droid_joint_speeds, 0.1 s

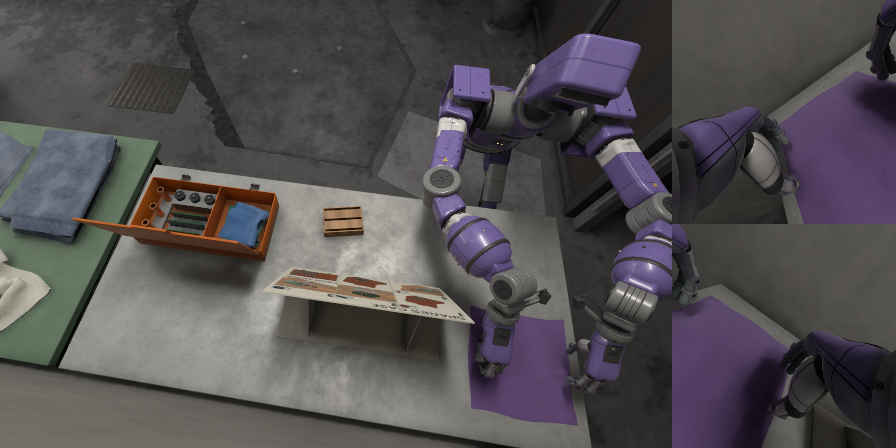R joints 126 14 -77 51 -119 71 -143, 750 -77 54, -1 0 -100, 100 2 -1, 50, tips 15 14 124, 24 79 125, 6 79 125, -10 41 66. L joints 129 22 -83 57 65 -69 39, 746 126 53, -1 0 -100, -100 -2 1, 50, tips 15 -15 124, 24 -79 125, 6 -79 125, -10 -40 66. Torso joints 273. Base. Camera 933 -424 955, -46 -7 -89, -17 98 1

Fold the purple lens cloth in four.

[-0.15, 0.01, -0.06, 0.00, -0.07, -0.16, 0.05, 0.48, 0.000, 0.000, 0.000, 0.000, 0.000, 0.000, 0.000, 0.000, 0.000, 0.000, 0.000, 0.000, -0.17, 0.01, -0.02, 0.03, -0.12, 0.13, 0.07, 0.48, 0.000, 0.000, 0.000, 0.000, 0.000, 0.000, 0.000, 0.000, 0.000, 0.000, 0.000, 0.000, 0.001, 0.000, 0.000, 0.00]
